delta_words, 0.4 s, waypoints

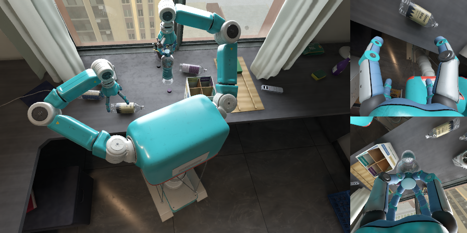R -12 691 771, 1 100 1, -45 -1 89, 24, tips 0 -19 123, 19 0 123, 0 18 123, -19 0 123. L -278 850 586, 1 100 0, 29 -1 96, 126, tips 0 71 123, 71 0 123, 0 -71 123, -71 0 123. Base. Camera 1930, 3 87 50, 100 -4 0

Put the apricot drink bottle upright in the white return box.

R down 1 close 15t500524486i471493483m501479488r527493484 L right 1 down 1 away 1t500500500i500500500m500500499 B413504472
